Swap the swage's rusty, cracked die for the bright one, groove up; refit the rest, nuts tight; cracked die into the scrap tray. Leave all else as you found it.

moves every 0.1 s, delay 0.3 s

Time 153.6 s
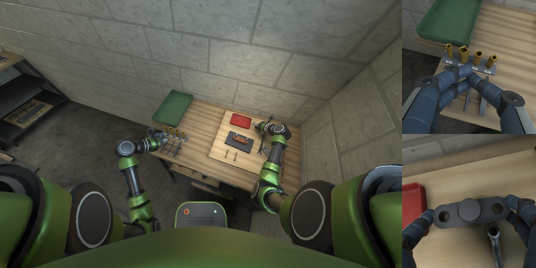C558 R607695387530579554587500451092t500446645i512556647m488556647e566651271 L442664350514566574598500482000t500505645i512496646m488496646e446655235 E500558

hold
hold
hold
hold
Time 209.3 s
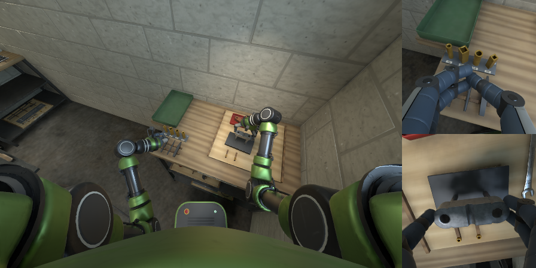C558 R565678363502600505589500454091t500446645i512554646m488555647e559651273 L443664350514566574598500482000t500505645i512496646m488496646e446655236 E500558

R499502498
hold
hold
hold
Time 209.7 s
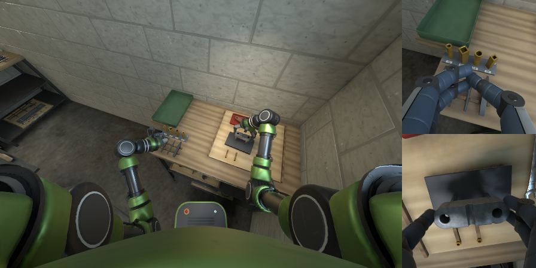C558 R565681363502600505589500453091t500446645i512554646m488555647e559652272 L443664350514566574598500482000t500505645i512496646m488496646e446655236 E500558

hold
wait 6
R500505499
R500514499
R500521499
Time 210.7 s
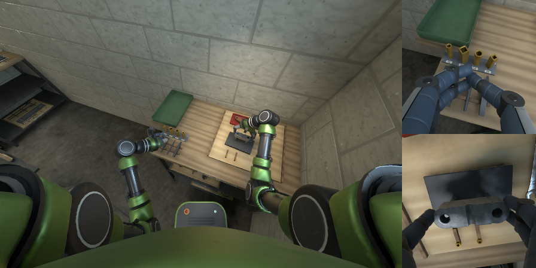C558 R564682363502600505589500454091t500446645i512554646m488555647e559652271 L443664350514566574598500482000t500505645i512496646m488496646e446655236 E500558

R500524499
R500524499
R500523499
R500519499
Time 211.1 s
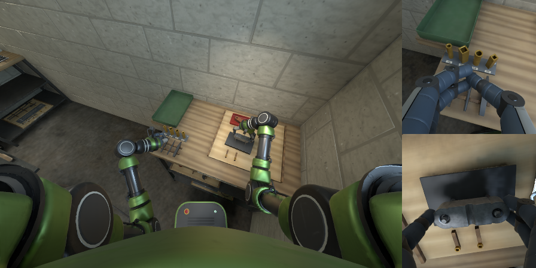C558 R565687363502600504589500453091t500446645i512554646m488555647e559652271 L443664350514566574598500482000t500505645i512496646m488496646e446655236 E500558

R499514499
R499508499
hold
hold
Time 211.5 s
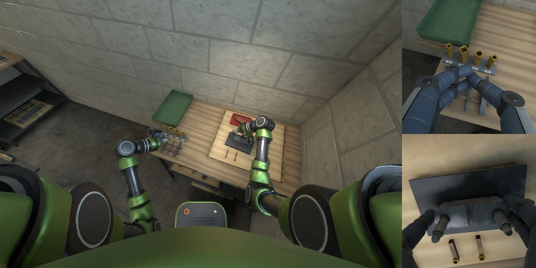C558 R565694363502600504588500453091t500446645i512553646m488555647e559652269 L443664350514566574598500482000t500505645i512496646m488496646e446655236 E500558

hold
hold
R500497499
hold
hold
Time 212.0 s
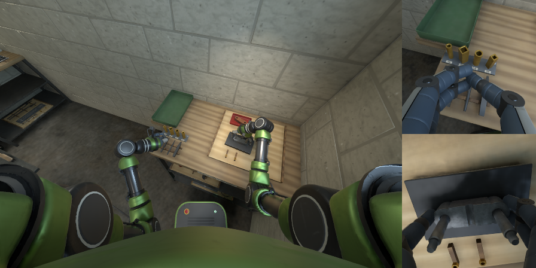C558 R564696363502600505589500454091t500446645i512553646m488555647e558653269 L443664350514566574598500482000t500505645i512496646m488496646e446655236 E500558

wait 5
R500499499t500525499i500480500m500480500
Rt500507501i500494501m500494501
Rt500499500i500501500m500501500
Rt500498500i500502500m500502500
Rt500497500i500503500m500503500
Rt500495500i500504500m500504500
Rt500488500i500510500m500510500
Rt500490500m500507500
Rt500494500m500503500
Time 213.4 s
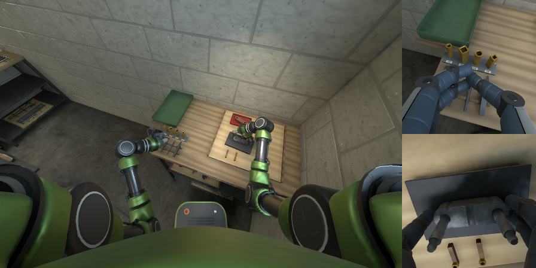C558 R565696363502600505589500453098t500443645i512557647m488559647e559652269 L443664350514566574598500482000t500505645i512496646m488496646e446655236 E500558

Rt500499500
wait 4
R500497499
R500487499
R501474500
R505459502
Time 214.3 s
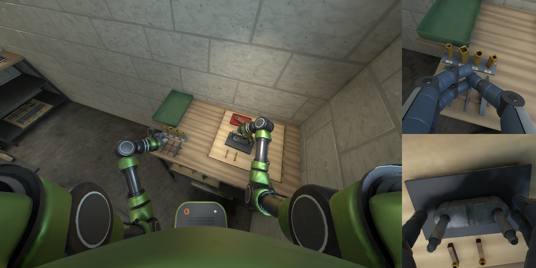C558 R565696363502600505589500454116t500433645i512566647m488566647e559652269 L443664350514566574598500482000t500505645i512496646m488496646e446655236 E500558

R513453506501500500500
R530465516
R546483525501500500500
R558499532501499499500
